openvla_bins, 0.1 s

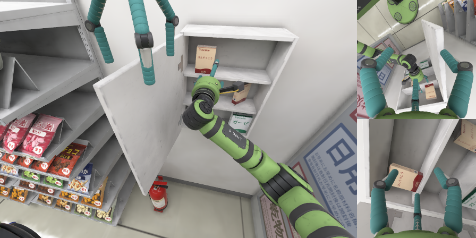R 126 -163 519, 33 -67 67, 75 61 24, 83. L -53 -82 218, 0 73 68, -98 -14 16, 102. Camera 409, 0 -73 -68

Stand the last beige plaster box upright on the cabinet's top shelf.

136 137 132 132 131 140 196 128 128 128 128 128 128 255
